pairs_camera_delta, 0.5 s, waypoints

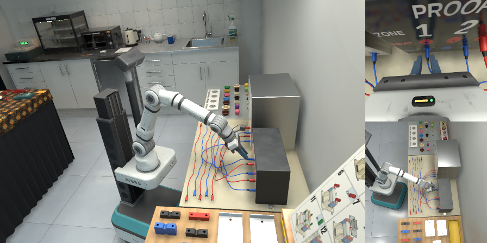R 318 169 1340, 65 70 30, -15 50 -85, 21. Base. Camera 909, -11 -87 -49

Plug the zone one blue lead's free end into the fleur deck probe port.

position x=-33 y=-123 z=+104 rotation rx=-3.2 ry=-25.0 rz=-14.3 | base forward=+0 left=+0 turn_left=+0.0
